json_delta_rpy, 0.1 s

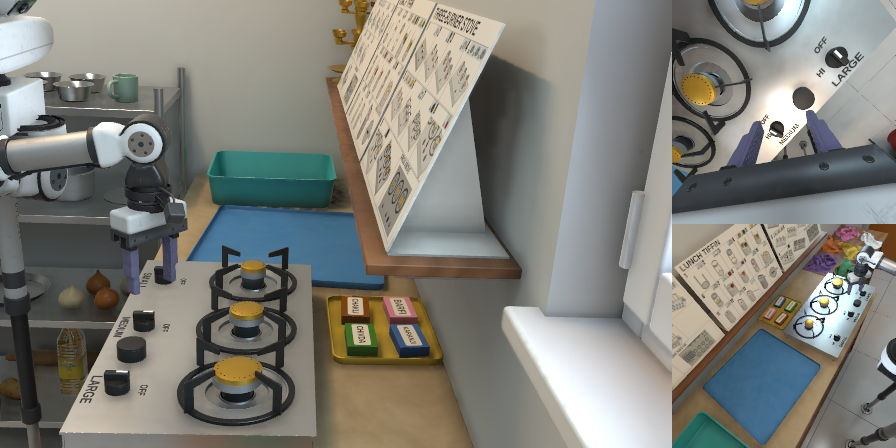R 546 -384 188, 1 -1 -100, -64 -76 0, 60. Base. Camera 767 -1458 667, 5 94 -33, 100 -4 5

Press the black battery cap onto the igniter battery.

{"arm": {"position": {"x": 7.3, "y": 7.7, "z": 11.9}, "rotation": {"roll": 0.5, "pitch": 0.1, "yaw": -0.4}}}
